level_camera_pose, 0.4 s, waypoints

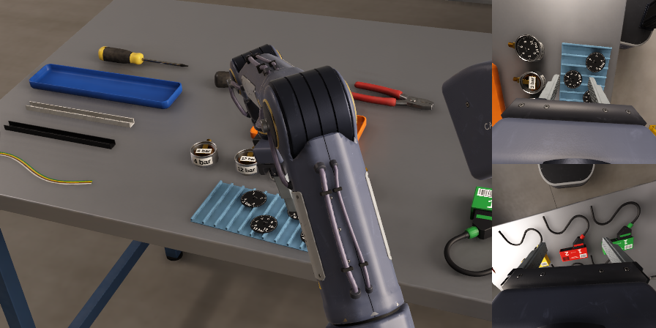R 439 699 821, 0 100 0, -85 0 53, 110. L 14 841 1041, 23 97 -11, -44 0 -90, 56. Camera 892, -5 60 80, 100 9 0
R610675455500600500415500553110 L503710510523597489456500410056

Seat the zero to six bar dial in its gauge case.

L503718511
